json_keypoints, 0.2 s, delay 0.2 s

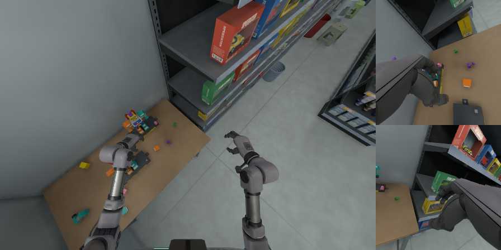R 404 -214 331, 31 29 -90, 94 7 34, 50, tips 15 15 124, 23 79 125, 5 79 125, -11 40 66, -27 37 60. L 426 307 210, 0 1 -100, -96 28 0, 53, tips 15 -13 124, 24 -81 125, 5 -81 125, -11 -40 66, -27 -38 59. Base. Head 0 66. Camera 219 0 980, 41 0 -91, 0 -100 0
{"right": {"points": [366.5, -249.2, 439.4, 371.1, -216.6, 318.9, 436.2, -211.5, 342.8], "thumb": [15.1, 14.8, 124.3], "index": [23.4, 79.3, 125.2], "middle": [5.0, 79.3, 125.4], "ring": [-11.3, 39.9, 66.2], "little": [-27.0, 37.5, 59.5]}, "left": {"points": [425.4, 306.4, 329.6, 390.6, 317.5, 209.6, 460.7, 297.1, 209.6], "thumb": [15.3, -12.9, 124.4], "index": [23.6, -80.8, 125.4], "middle": [5.0, -81.1, 124.9], "ring": [-11.3, -39.8, 66.1], "little": [-27.0, -37.6, 59.3]}, "base": [0.0, 0.0, 0.000], "head": [0.001, 1.152]}

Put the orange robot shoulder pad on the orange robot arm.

{"right": {"points": [366.6, -249.5, 439.4, 371.0, -216.9, 318.8, 436.5, -211.8, 342.9], "thumb": [15.1, 14.5, 124.3], "index": [23.0, 79.5, 125.2], "little": [-27.0, 37.5, 59.6]}, "left": {"points": [451.2, 268.7, 245.7, 425.4, 294.8, 125.8, 477.0, 243.0, 125.7], "thumb": [15.3, -13.0, 124.5], "index": [23.1, -80.3, 125.3], "middle": [5.0, -80.8, 124.7], "ring": [-11.5, -39.8, 66.2], "little": [-27.3, -37.5, 58.7]}}
